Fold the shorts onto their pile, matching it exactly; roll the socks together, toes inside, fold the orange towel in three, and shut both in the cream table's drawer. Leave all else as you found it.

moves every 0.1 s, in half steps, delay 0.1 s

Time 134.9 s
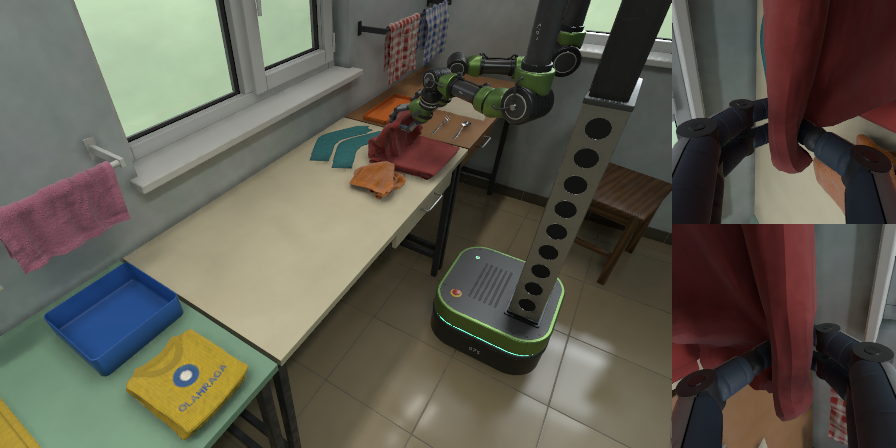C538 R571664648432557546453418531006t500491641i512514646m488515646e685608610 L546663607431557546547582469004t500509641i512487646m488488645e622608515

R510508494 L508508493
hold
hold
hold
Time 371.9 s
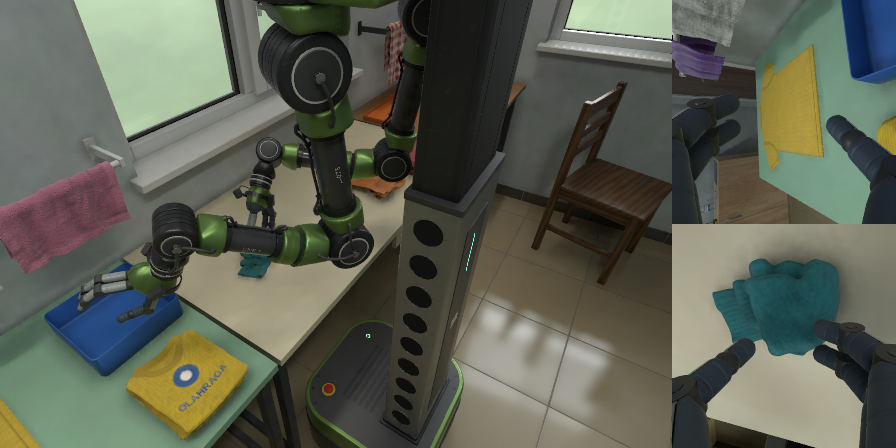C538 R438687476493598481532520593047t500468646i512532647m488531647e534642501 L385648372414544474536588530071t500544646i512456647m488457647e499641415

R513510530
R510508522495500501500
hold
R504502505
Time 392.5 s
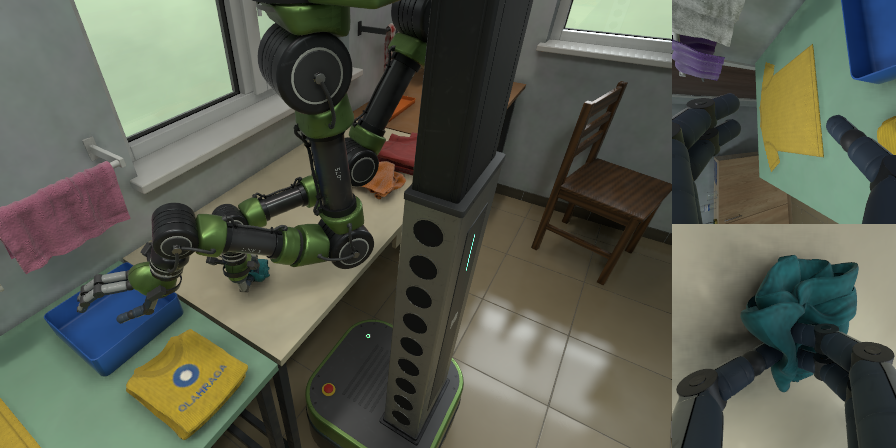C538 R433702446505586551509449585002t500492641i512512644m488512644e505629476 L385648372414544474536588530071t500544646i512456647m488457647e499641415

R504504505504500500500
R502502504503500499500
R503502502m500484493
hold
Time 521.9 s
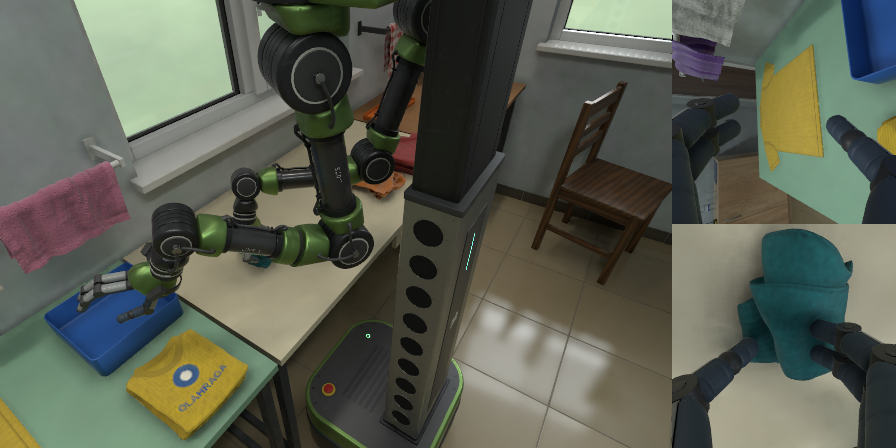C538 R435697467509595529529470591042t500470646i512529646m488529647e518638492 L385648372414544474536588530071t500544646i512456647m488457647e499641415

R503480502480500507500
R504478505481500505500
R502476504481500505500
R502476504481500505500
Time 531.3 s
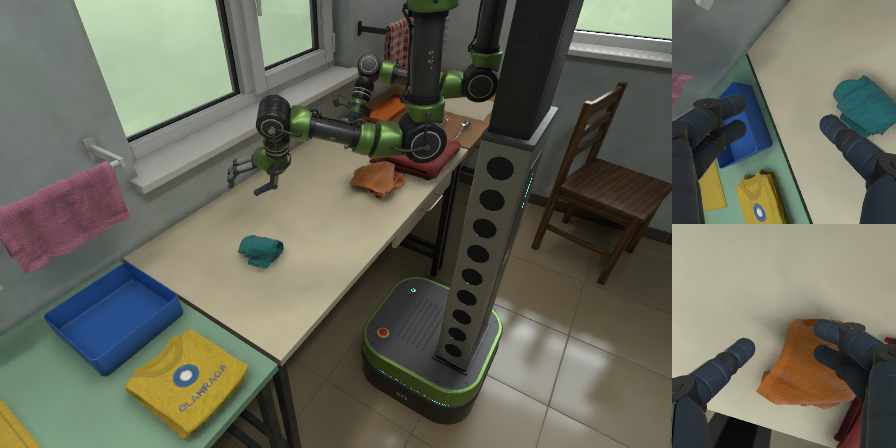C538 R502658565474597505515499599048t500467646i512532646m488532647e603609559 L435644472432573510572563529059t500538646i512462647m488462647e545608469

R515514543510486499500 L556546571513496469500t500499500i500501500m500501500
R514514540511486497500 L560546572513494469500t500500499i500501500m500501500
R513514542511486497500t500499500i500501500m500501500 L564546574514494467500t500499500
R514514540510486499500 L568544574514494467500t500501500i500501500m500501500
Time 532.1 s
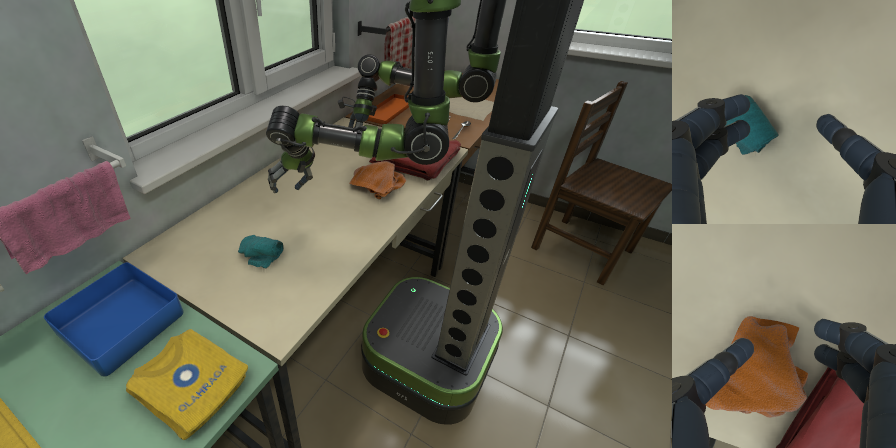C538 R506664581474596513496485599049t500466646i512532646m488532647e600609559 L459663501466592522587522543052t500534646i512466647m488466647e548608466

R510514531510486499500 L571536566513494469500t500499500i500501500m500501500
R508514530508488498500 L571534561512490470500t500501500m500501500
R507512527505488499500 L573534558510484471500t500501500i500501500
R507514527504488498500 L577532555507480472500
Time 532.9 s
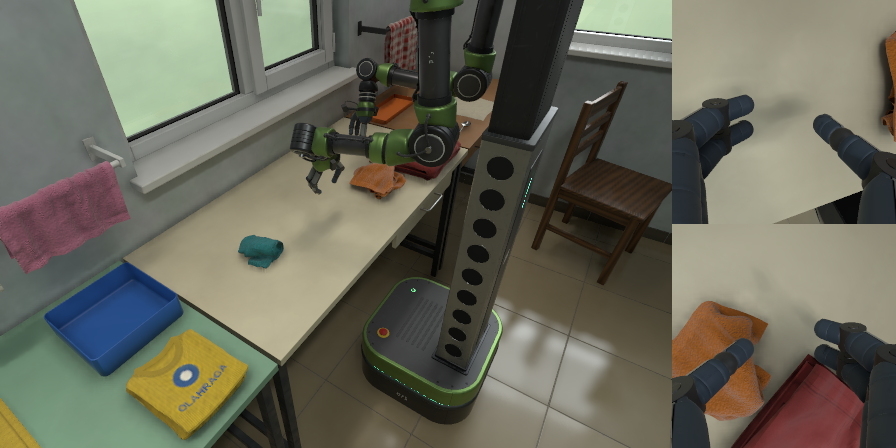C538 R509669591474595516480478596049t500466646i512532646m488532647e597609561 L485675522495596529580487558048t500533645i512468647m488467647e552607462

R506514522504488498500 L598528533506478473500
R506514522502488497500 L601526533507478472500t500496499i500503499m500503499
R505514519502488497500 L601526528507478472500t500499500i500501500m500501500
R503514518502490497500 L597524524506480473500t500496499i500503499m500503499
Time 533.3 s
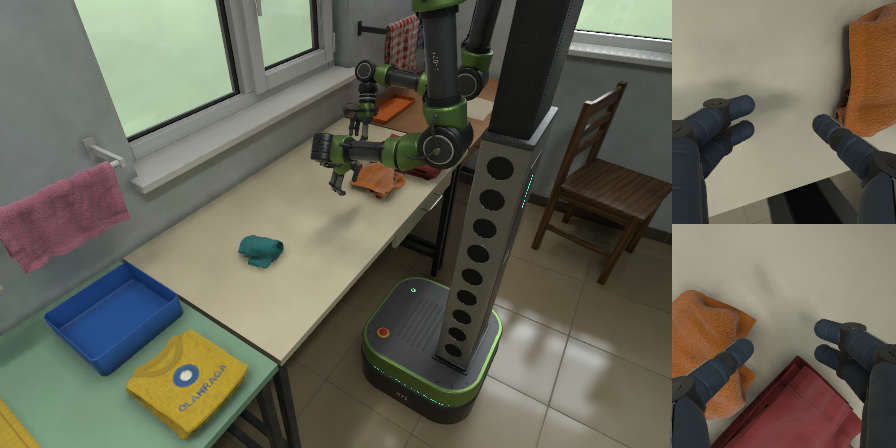C538 R509672596475595516473477593049t500466646i512532646m488532647e595609562 L503680529507594532568472568046t500532645i512469647m488469647e557606456

R501512514504492498500 L590520520506482478500t500501500i500500501m500500501
R501508510503492499500 L574514515504486481500
R503506506503494499500 L557510510504488486500i500499500
R502504504 L531504506
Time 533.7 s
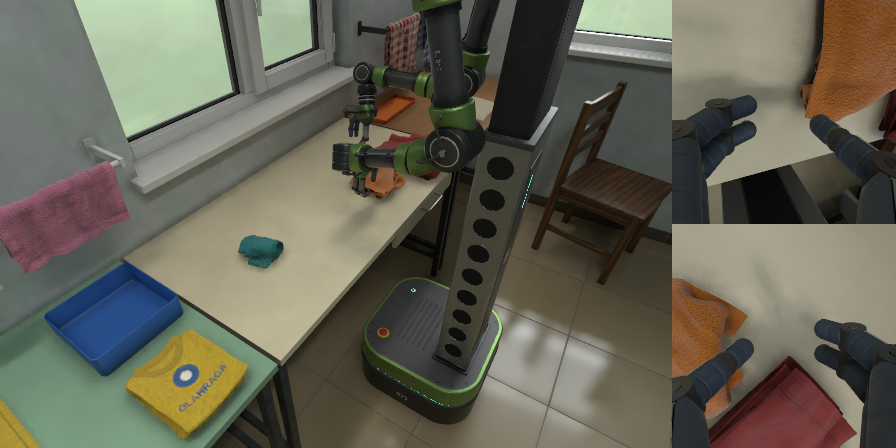C538 R510674599475596516467476591049t500466646i512532646m488532647e592608563 L519684533517592536554461574044t500530645i512470647m488470647e560604449

hold
Lm500500499
hold
hold
L508502502500498500500
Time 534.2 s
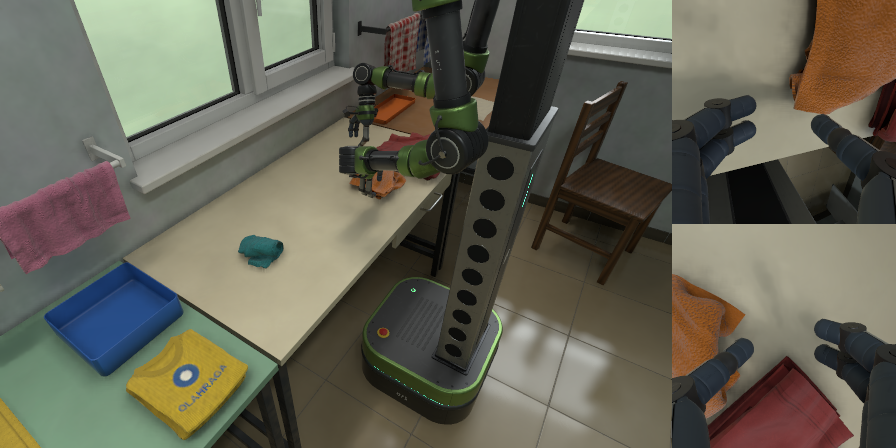C538 R510675599475596516465476591049t500466646i512532646m488532647e592608564 L523685534519591538550458576044t500531645i512470646m488470646e560603447

L517504507497494501500
L526506515493488500500
L530508520490484501500t500501500i500499500m500499500
L534514522490480501500
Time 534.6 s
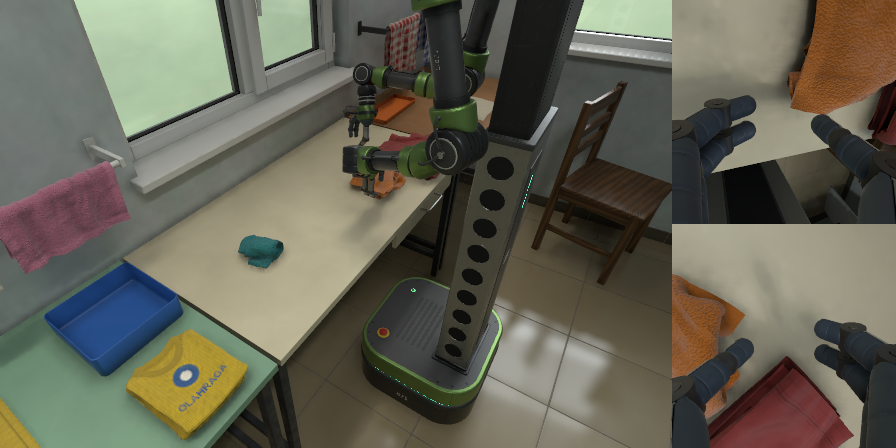C538 R510675599475596516466476591049t500466646i512532646m488532647e592608564 L525686535517592536548460578045t500531645i512470646m488470646e559603444

L535518523489478503500t500502500
L534522522487476502500i500499500m500499500
L528522519487476502500i500498500m500498500
L522524515487476502500
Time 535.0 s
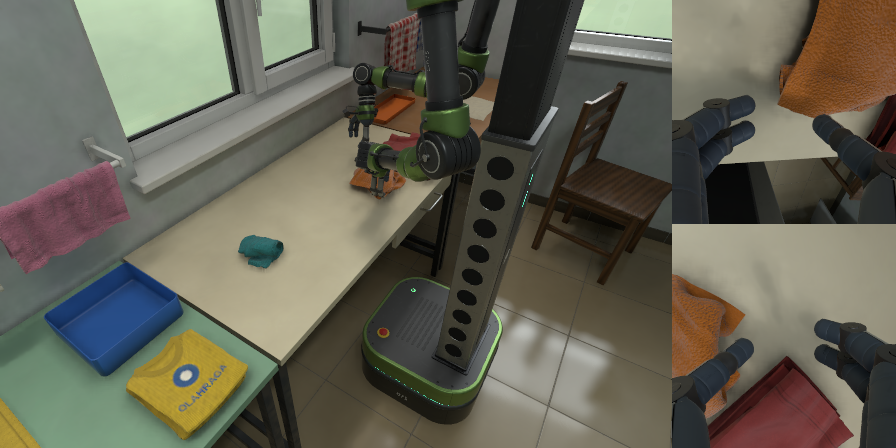C538 R510675599475596516466476591049t500466646i512532646m488532647e592608564 L531689539512594531537467587047t500533645i512469646m488469646e552603438

L516526512489478503500
L513528510489482503500
L508530507492490502500i500501500m500501500
L505534503492496502500
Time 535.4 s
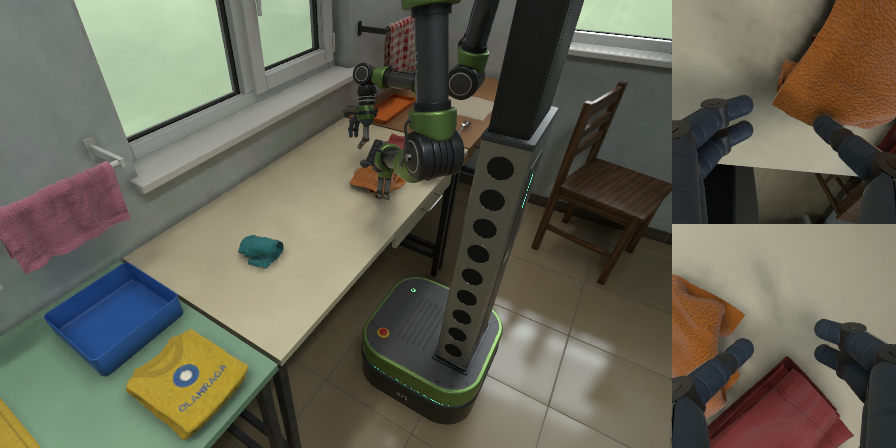C538 R510675599475596516466476591049t500466646i512532646m488532647e592608564 L534694542507597525525474593049t500533645i512467646m488467646e545603438

L502532501494498503500
L502528501495500501500
L501522498495500501500
hold
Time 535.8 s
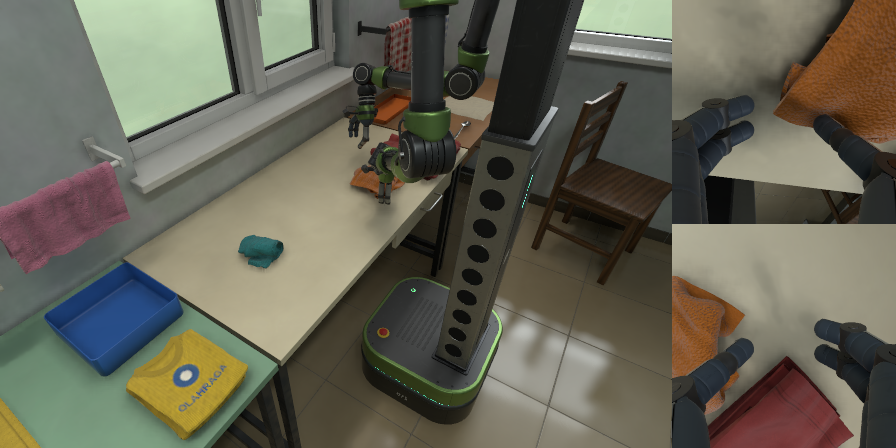C538 R510675599475596516466476591049t500466646i512532646m488532647e592608564 L534700542505598521523479595048t500533645i512468646m488468646e543605442

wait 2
Lt500500501
hold
L501502498
hold
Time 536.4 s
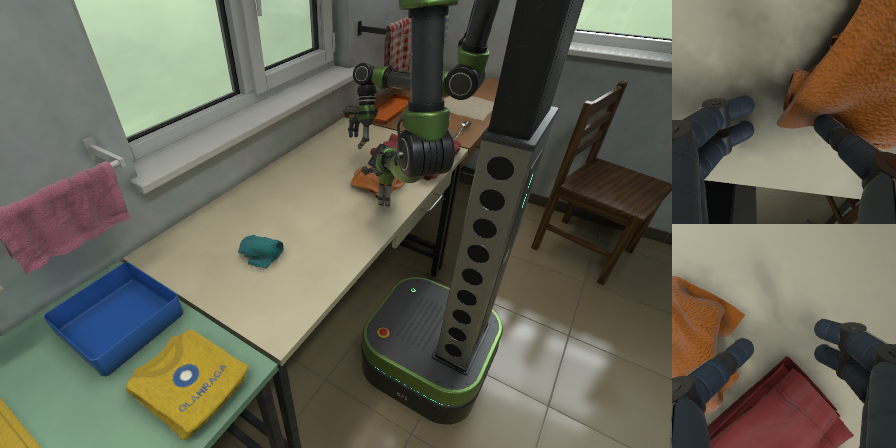C538 R510675599475596516466476591049t500466646i512532646m488532647e592608564 L534701542505598519523480595048t500533646i512468646m488468646e542605443

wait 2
L501500498t500497499i500501500m500501500
L500500496503500499500t500493499i500504500m500504500
L500500493t500497499i500501500m500501500
L500500493t500491498i500507499m500507499
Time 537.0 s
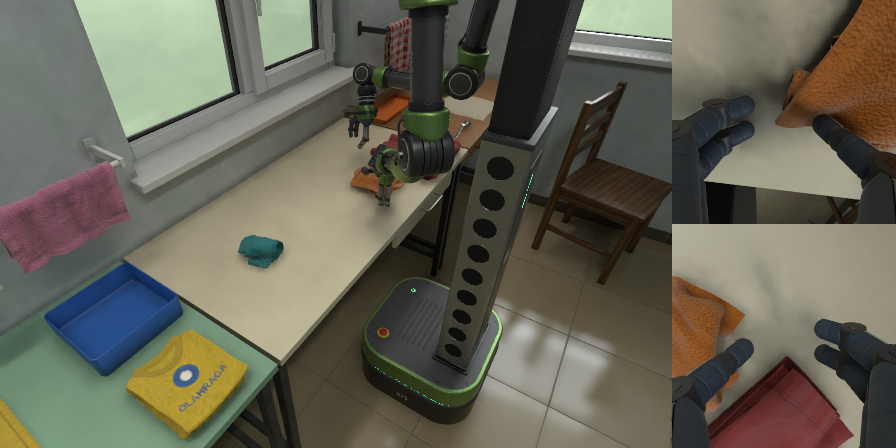C538 R510675599475596516466476591049t500466646i512532646m488532647e592608564 L534701542505598520523480595045t500531645i512469646m488469646e543605443

L501500494t500498500i500503500m500503500
L501500494503500499500t500496500i500504500m500504500
L500500493t500489497i500509498m500509498
Lt500497501i500504501m500504501
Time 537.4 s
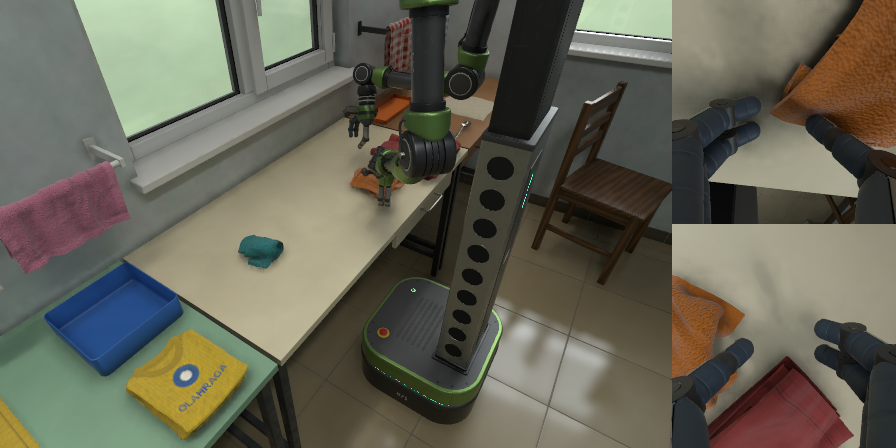C538 R510675599475596516466476591049t500466646i512532646m488532647e592608564 L534702541505598521523478595036t500527645i512473646m488473646e543605442

L499500495503500499500t500496500i500504500m500504500
L501500494t500491497i500508498m500508498
L500502493503500499500t500482493i500514495m500514495
L501502494503500499500t500483494i500514496m500514496
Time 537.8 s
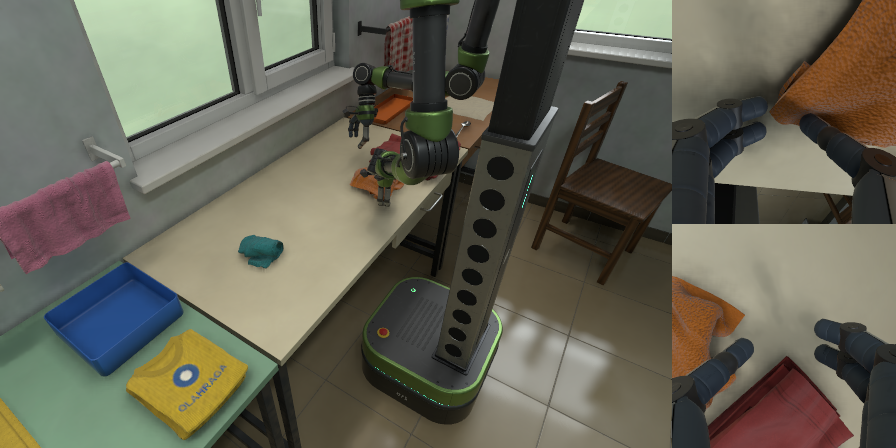C538 R510675599475596516466476591049t500466646i512532646m488532647e592608564 L534702540506597523523477594023t500520644i512480646m488480646e544604441

L501500494504500500500
L501500494t500496500i500505500m500505500
L499500495504500500500t500499501i500503500m500501501
L499500495t500501502i500502501m500499502
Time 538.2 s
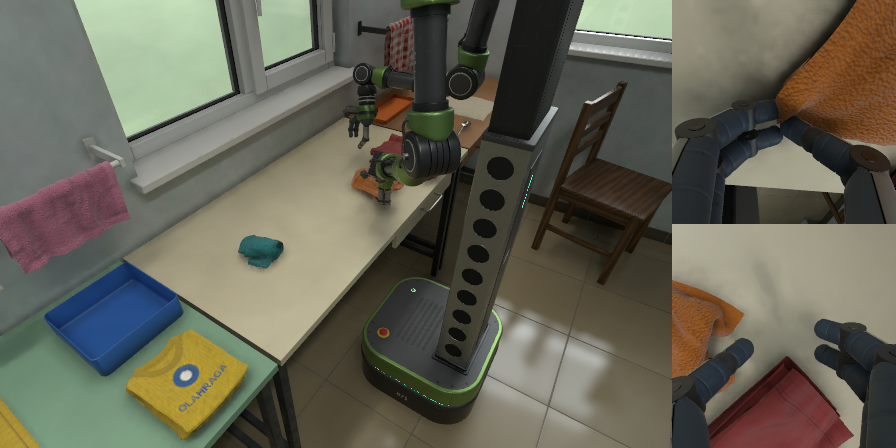C538 R510675599475596516466476591049t500466646i512532646m488532647e592608564 L534702539506597525523475594000t500506640i512490643m488493642e545604440

L500500496504500498500t500501502i500501501m500498502
L500500496505500499500t500500501i500502500m500499501
L500500496505500499500m500501500
L500500496507500500500t500497500i500504499m500502500
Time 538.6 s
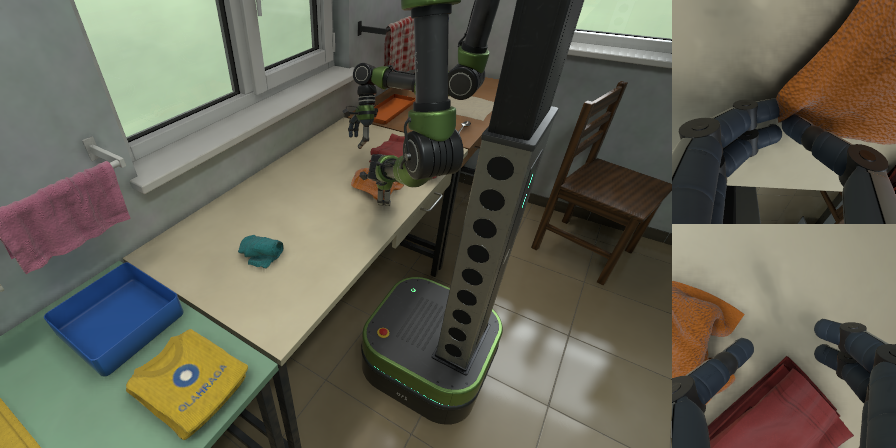C538 R510675599475596516466476591049t500466646i512532646m488532647e592608564 L533702538507596527523472593000t500507642i512490645m488492644e546604439

L500500496507500500500t500495498i500506498m500504499
L500500496508500498500t500492497i500508497m500506498
L500500496508500498500t500489495i500511496m500508497
L502500497
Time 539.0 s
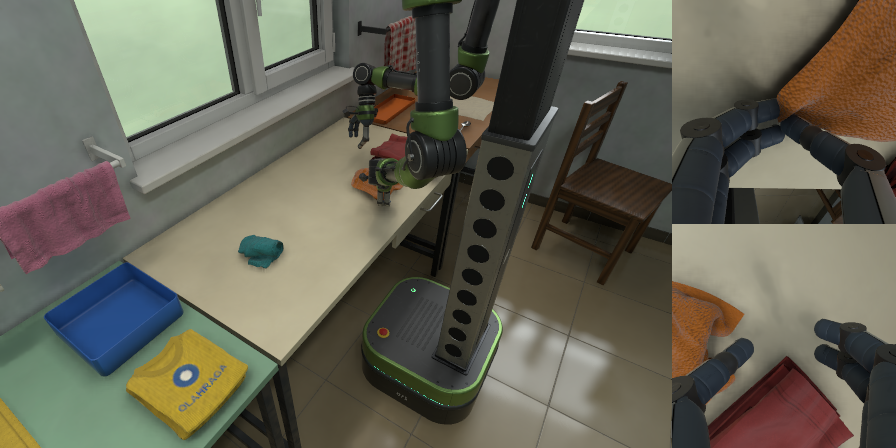C538 R510675599475596516466476591049t500466646i512532646m488532647e592608564 L533702538508595531523468592000t500506642i512491645m488495643e547603439

Lt500491496m500505498
Lt500492497i500509497m500503499
Lt500494497i500508497
Lt500487493i500514494m500508497
Lt500482490i500518492m500512494
Lt500482489
Li500518491m500511494
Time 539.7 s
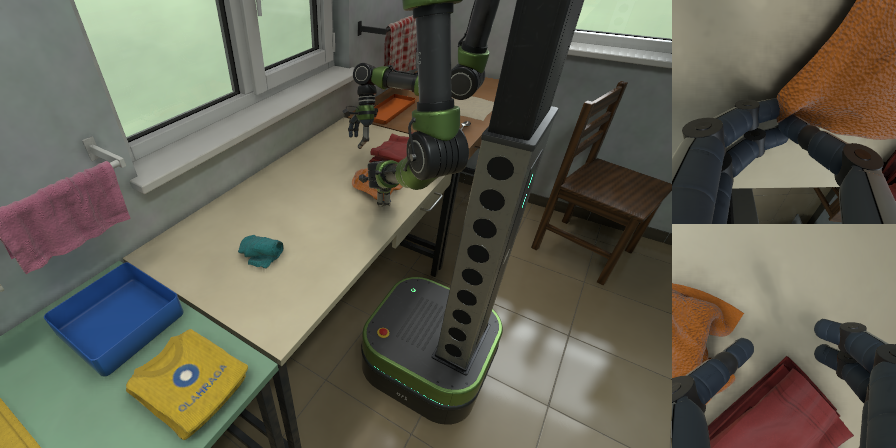C538 R510675599475596516466476591049t500466646i512532646m488532647e592608564 L533702538508594533523466591000t500504642i512492645m488498643e548603439

hold
Lt500483490
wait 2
L498492496502502501500
L492486493503506502500
L484476488503512502500
L477470487505516503500
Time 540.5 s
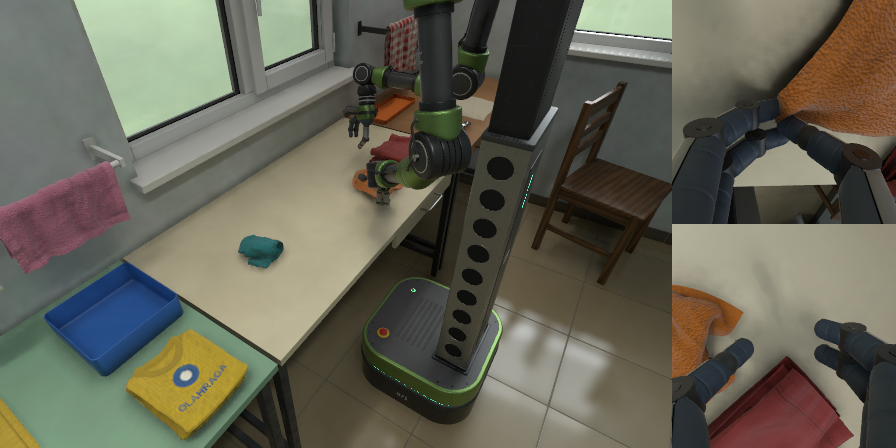C538 R510675599475596516466476591049t500466646i512532646m488532647e592608564 L532700537509593534526464590000t500503641i512492645m488498643e550603438

L471468483504522505500
L465472480501526505500
L460474477498532508500
L457476478497534510500
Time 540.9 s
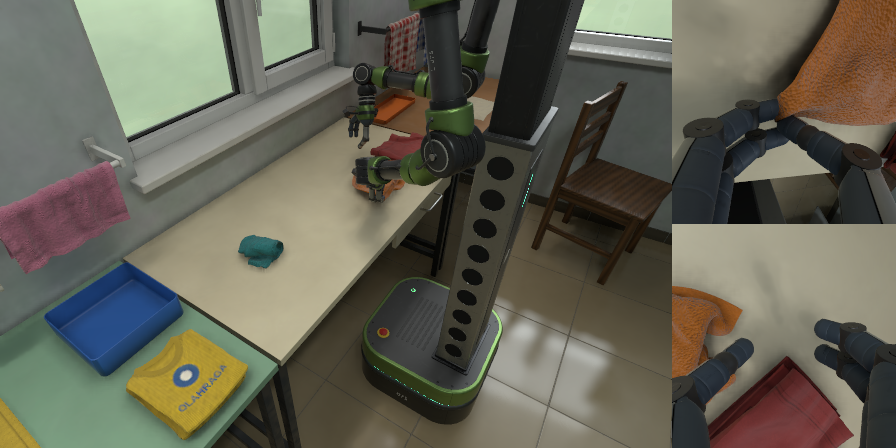C538 R510675599475596516466476591049t500466646i512532646m488532647e592608564 L526695533511593534541464584000t500503641i512492645m488498643e557603442

L455480479495536509500
L453482478494538510500
L453484478494538510500
L452486479494538510500
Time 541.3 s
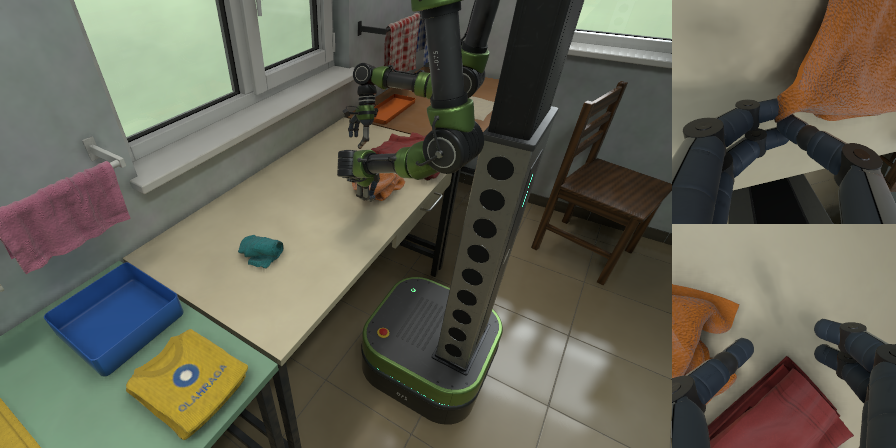C538 R510675599475596516466476591049t500466646i512532646m488532647e592608564 L518692530512595530559469575000t500503641i512492645m488498643e558604448

L453488482494536510500
L453492485493534512500
L455494490491532516500
L457496494491532520500
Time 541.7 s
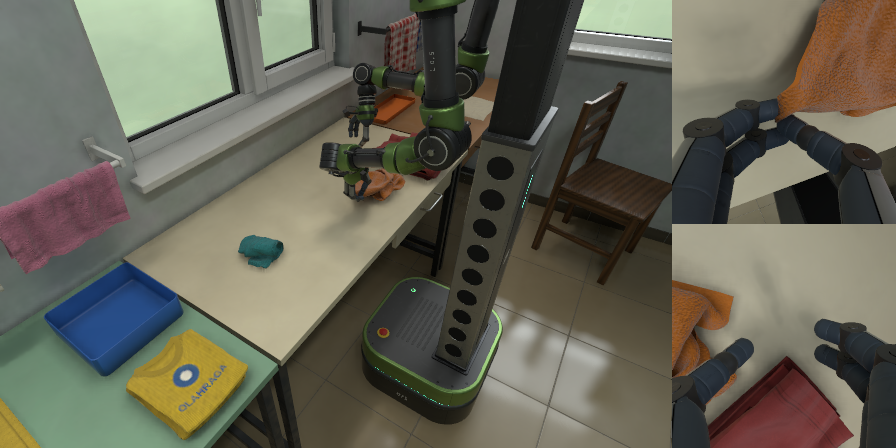C538 R510675599475596516466476591049t500466646i512532646m488532647e592608564 L509690527511597524576476560000t500503641i512492645m488498643e554606455

L459496495492530523500
L458498497493530524500
L458498497493530524500
L458498501493530524500
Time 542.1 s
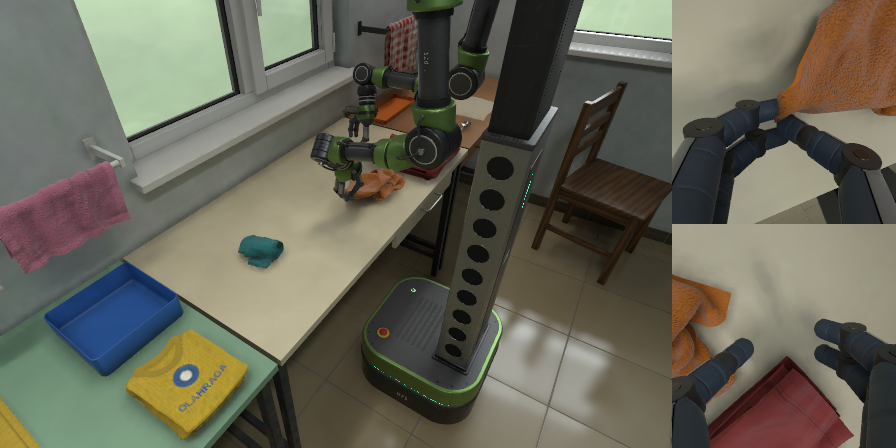C538 R510675599475596516466476591049t500466646i512532646m488532647e592608564 L501690526502598518589490545000t500503641i512492645m488498643e550607459

L457498503492530523500
L459498504492528523500
L460498505493526524500
L465498505494524522500
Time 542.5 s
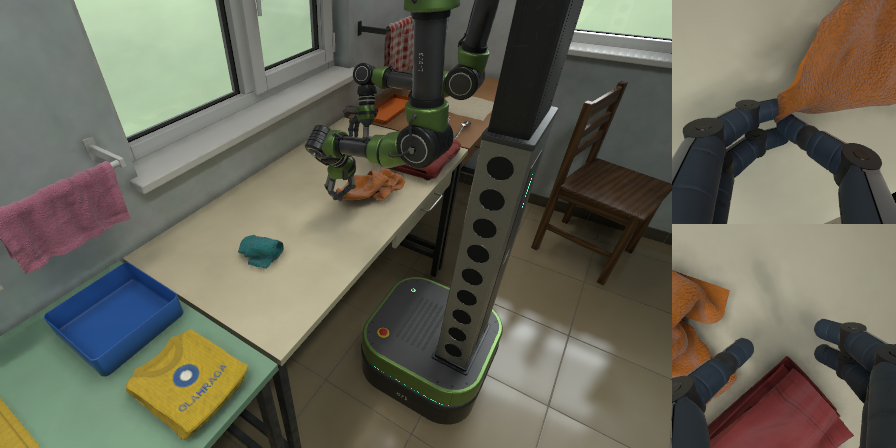C538 R510675599475596516466476591049t500466646i512532646m488532647e592608564 L493689526490599514596506528000t500503641i512492645m488498643e546608461

L472498505495520518500
L479498504496516511500
hold
hold
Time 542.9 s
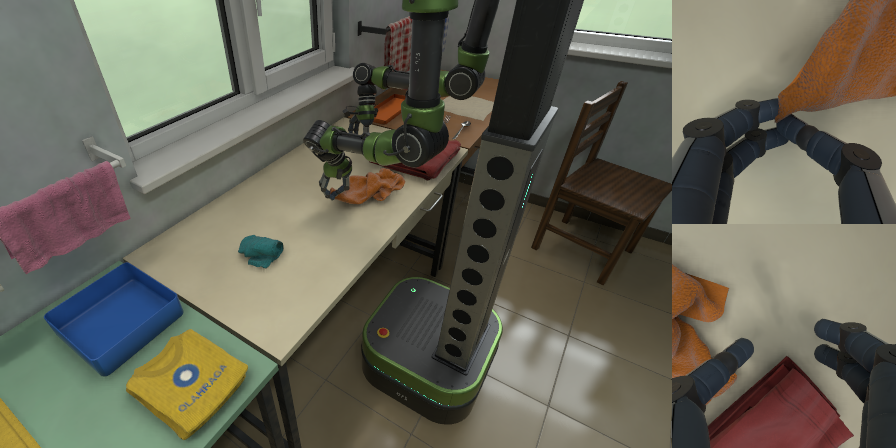C538 R510675599475596516466476591049t500466646i512532646m488532647e592608564 L487689527482598512597516516000t500503641i512492645m488498643e543608463

L500500500
hold
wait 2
R500504493499496497500
R498510487499492495500
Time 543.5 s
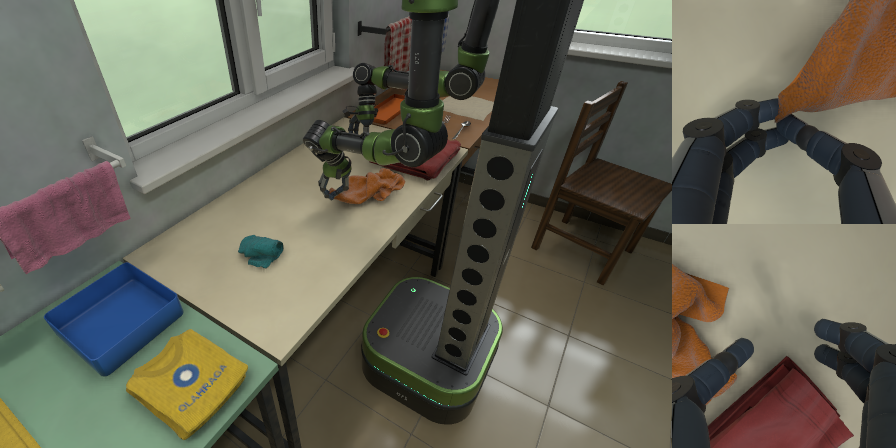C538 R510675599475596516465476591049t500466646i512532646m488532647e592608564 L487689527482598512597516515000t500503641i512492645m488498643e543608463

R496518479498486492500
R494524471499482490500t500501500i500499500m500499500
R492528466497476489500
R491532460498474487500
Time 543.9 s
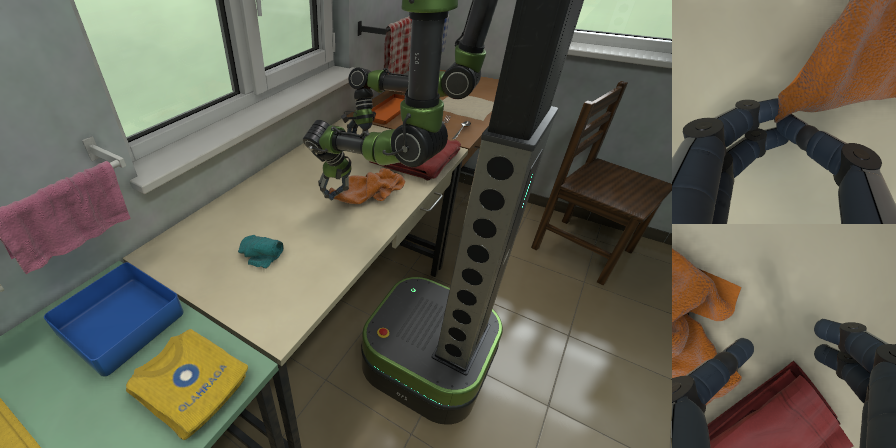C538 R509679595479597513456479587049t500466646i512532646m488532647e589608565 L487689528482598512597516516000t500503641i512492645m488498643e543608463

R490534457496474486500
R490534457497474485500t500501500m500499500
R491532460496474486500
R492530466497476489500
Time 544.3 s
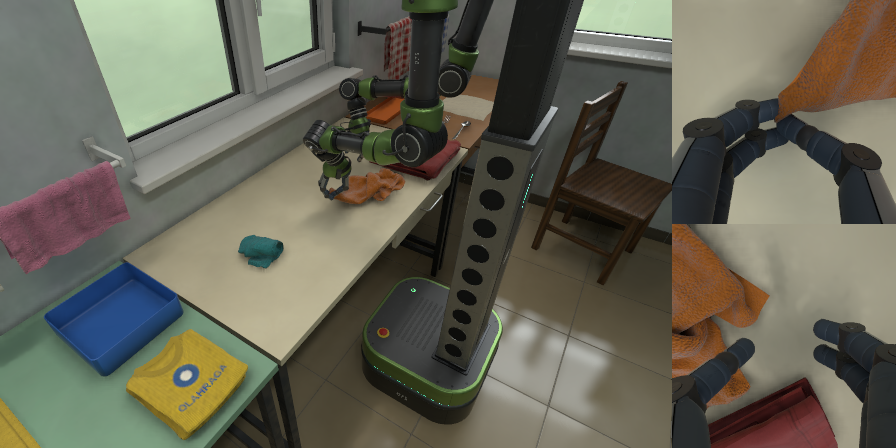C538 R507685588486599508440485579047t500467646i512532646m488532647e583607566 L487689527482598512597516516000t500503641i512492645m488498643e543608463

R495524472498482492500
R496516479500488493500
R498508487499492495500
hold
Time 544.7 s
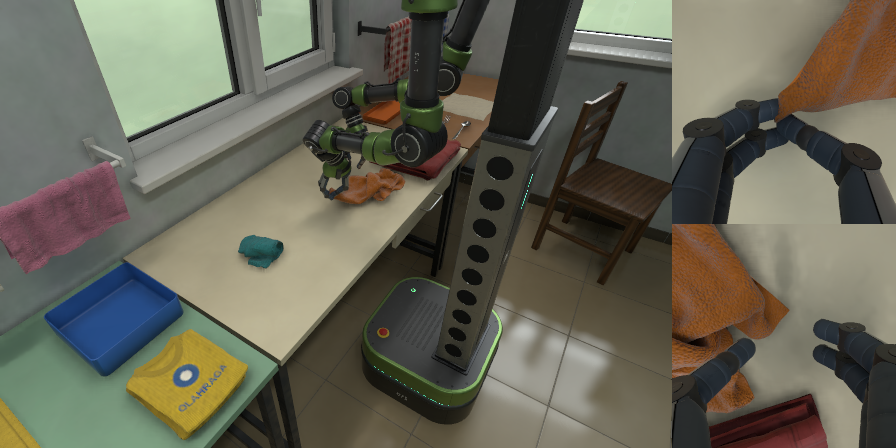C538 R506690583491599506432489572047t500468646i512532646m488531647e577606567 L487689527482598512597516516000t500503641i512492645m488498643e543608463

hold
hold
R501498498499506502500
R501500498500512500500m500501500
R501500498498522499500
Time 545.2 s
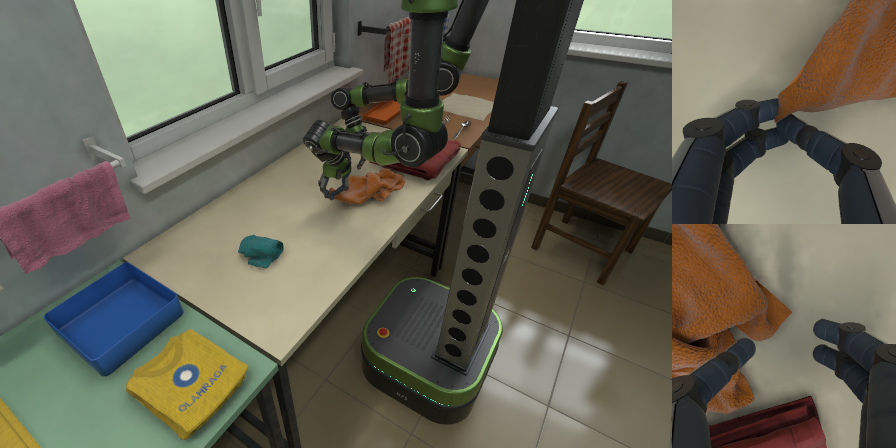C538 R505690583492600505432490573047t500468646i512532646m488531647e577606567 L487689527482598512597516516000t500503641i512492645m488498643e543608463

R501500498498528499500t500499500i500501500
R502500497498534499500
R502502497498538499500t500498500m500501500
R502502497496540500500
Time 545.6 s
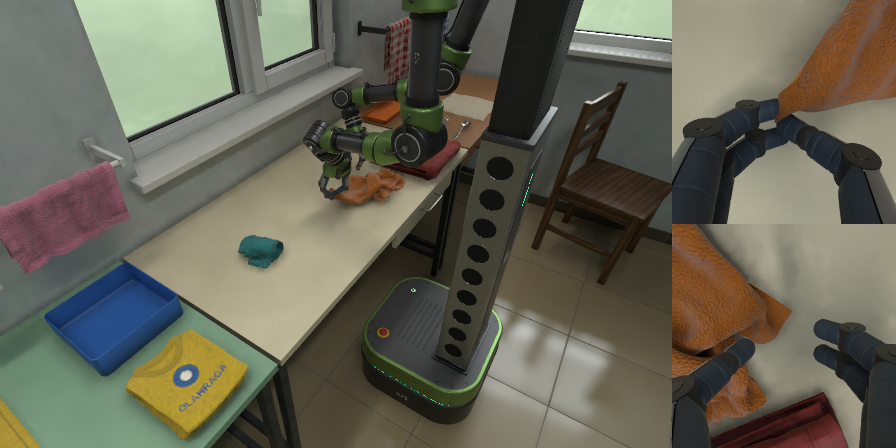C538 R505690582493600506444491582048t500467646i512532646m488532647e577606567 L487689527482598512597516516000t500503641i512492645m488498643e543608463

R502502497496540500500i500501500m500502500
R502502497497540498500m500501500
R502504497497540498500t500499500i500502500m500502500
R501506498497542498500i500501500m500501500
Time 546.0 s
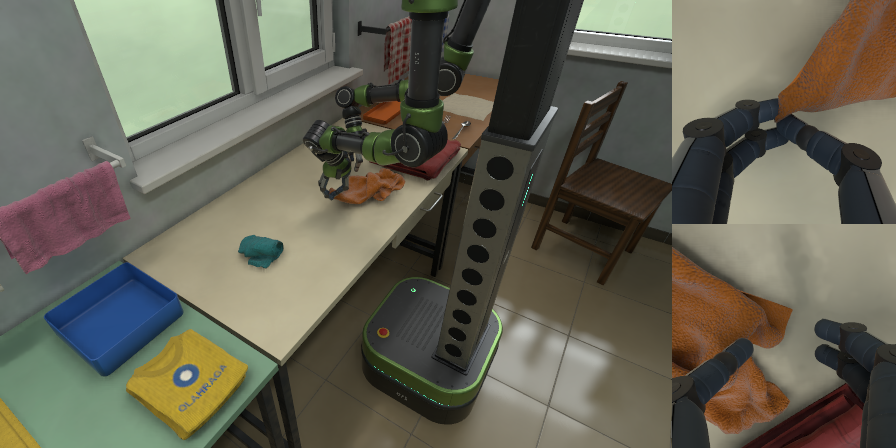C538 R505691582496600505466494594050t500466646i512533646m488533647e579606567 L487689527482598512597516516000t500503641i512492645m488498643e543608463

R501506498497542498500t500498500i500502500m500501500
R501504498497540498500t500499500i500501500m500501500
R501504498497540501500t500499500i500501500
R503506499497540501500t500499500i500501500m500501500
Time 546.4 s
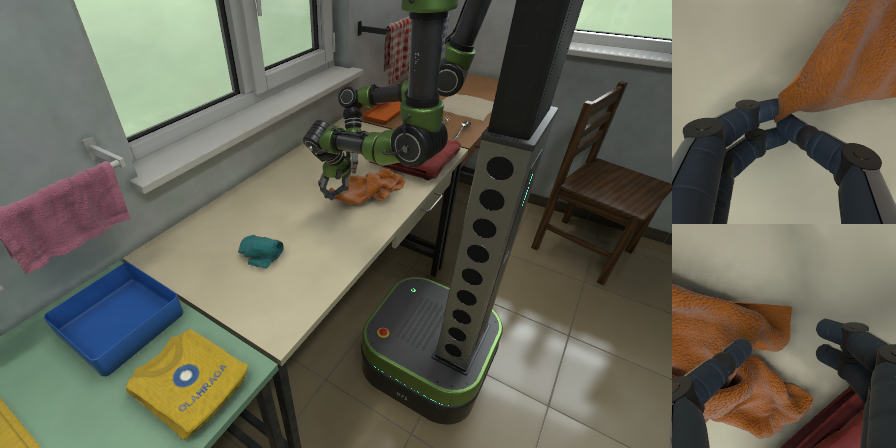C538 R505692581498600504491496600052t500465645i512534646m488534647e581607567 L487689527482598512597516516000t500503641i512492645m488498643e543608463

R503506499497540498500m500501500
R501506498497540498500m500501500
R501506498498540499500
R501506498500540500500
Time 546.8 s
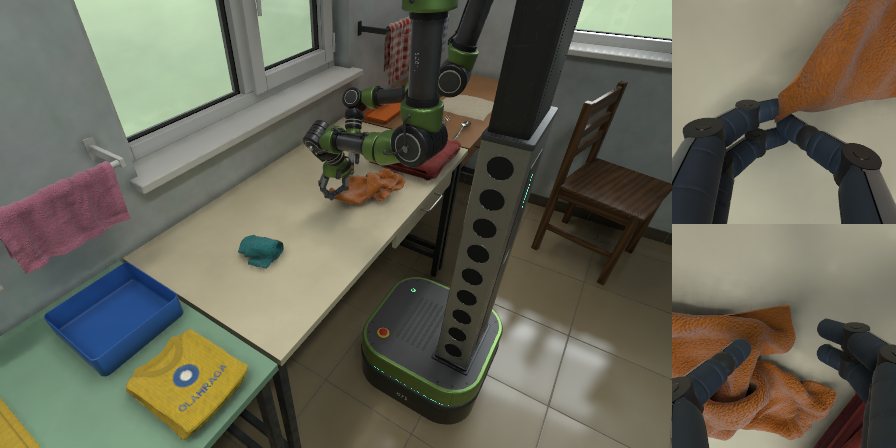C538 R505693581500600502520498598054t500464645i512535646m488535647e584607566 L487689527482598512597516516000t500503641i512492645m488498643e543608463

R503506499500540500500
R503506499499540502500
R503508499499540502500
R503510499502540501500
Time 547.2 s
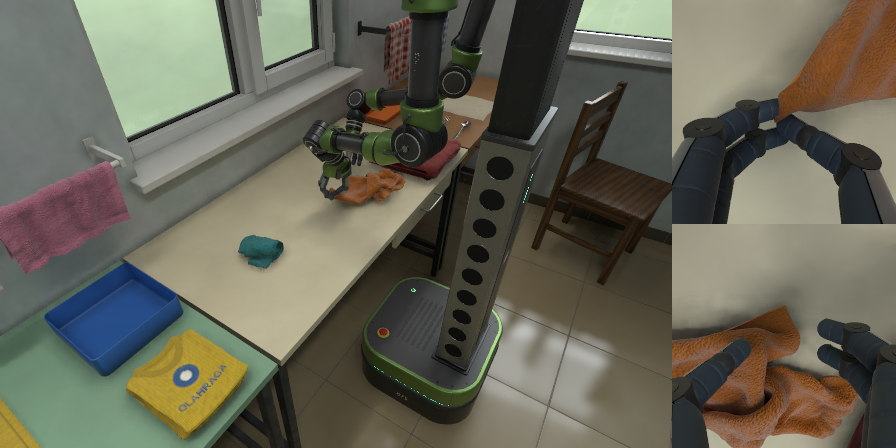C538 R505694581501600501541499591054t500464645i512535646m488535647e587608565 L487689527482598512597516516000t500503641i512492645m488498643e543608463

R500510500502542501500
R500512500502540501500
R501514498500540500500
R503518499500532500500
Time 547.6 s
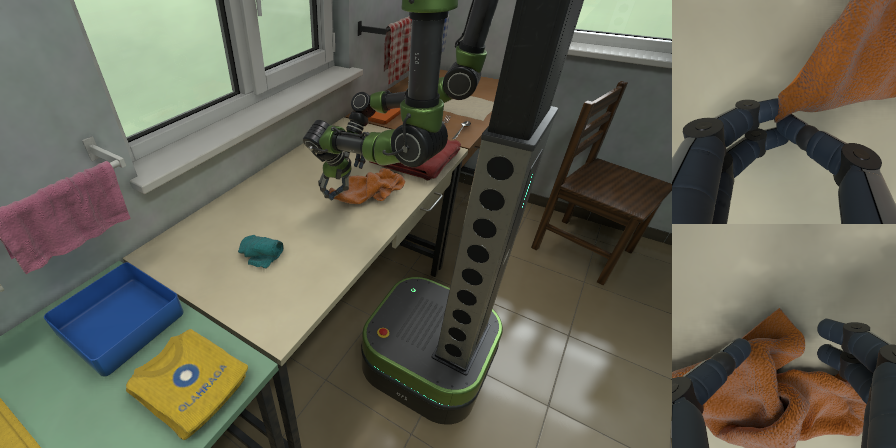C538 R505696581501600501563498577054t500464645i512535646m488535647e590608563 L487689527482598512597516516000t500503641i512492645m488498643e543608463

R503520499500522500500
R503524499502512501500
R501526498
R500524500
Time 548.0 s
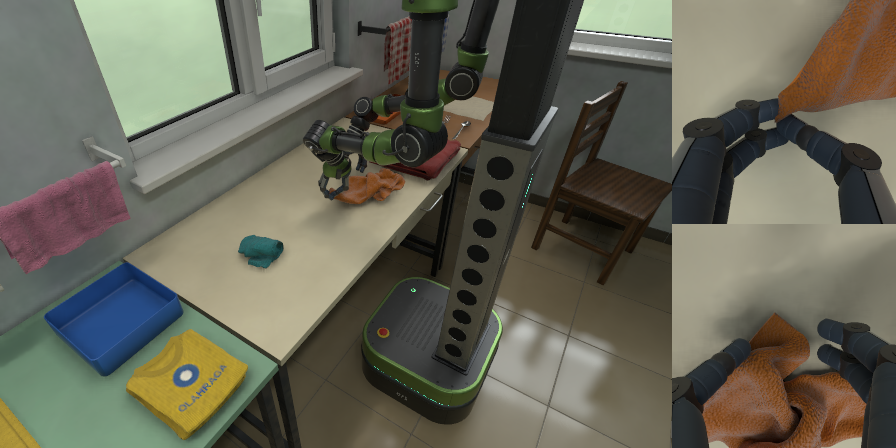C538 R506701581501600501575498566054t500464645i512535646m488535647e591608563 L487689527482598512597516516000t500503641i512492645m488498643e543608463

R500518500
hold
R503504499
Rt500499500
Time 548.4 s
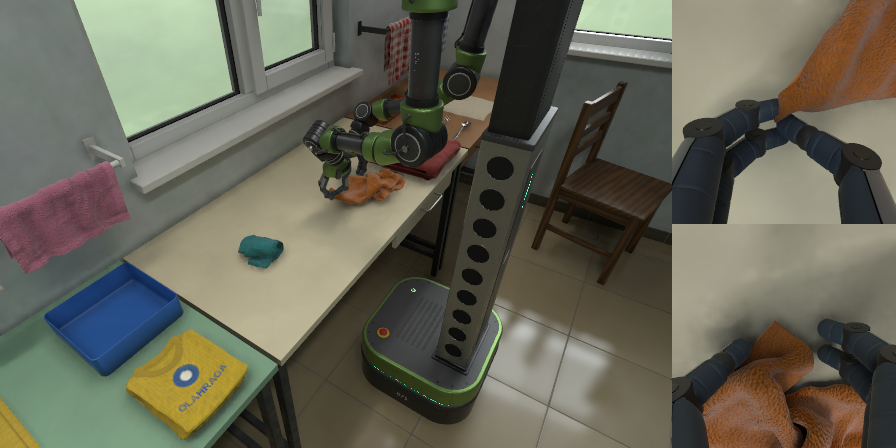C538 R505704581501600501575498566054t500464645i512535646m488535647e589608564 L487689527482598512597516516000t500503641i512492645m488498643e543608463

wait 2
Rt500502500i500498500m500498500
Rt500507499i500495499m500495499
Rt500514497i500490498m500490498
Rt500517496i500488498m500487498
Rt500516496i500487498m500487498
